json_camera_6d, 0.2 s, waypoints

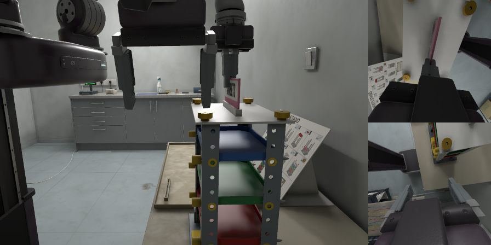R -23 -35 338, 2 88 48, 100 -2 0, 94. L 106 -93 569, 1 100 9, -100 1 -1, 3. Base. Camera 444, -1 -98 -20
{"right": {"position": [-0.023, -0.035, 0.338], "rotation": [-0.011, -0.480, 0.877, 1.000, -0.019, 0.002], "gripper": 0.094}, "left": {"position": [0.106, -0.093, 0.569], "rotation": [0.006, 0.093, -0.996, -1.000, 0.011, -0.005], "gripper": 0.003}, "base": [0.000, 0.000, 0.000]}

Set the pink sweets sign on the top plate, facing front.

{"right": {"position": [-0.023, -0.035, 0.338], "rotation": [-0.011, -0.479, 0.877, 1.000, -0.018, 0.002], "gripper": 0.094}, "left": {"position": [0.106, -0.087, 0.569], "rotation": [0.005, 0.101, -0.995, -1.000, 0.014, -0.004], "gripper": 0.000}, "base": [0.000, 0.000, 0.000]}
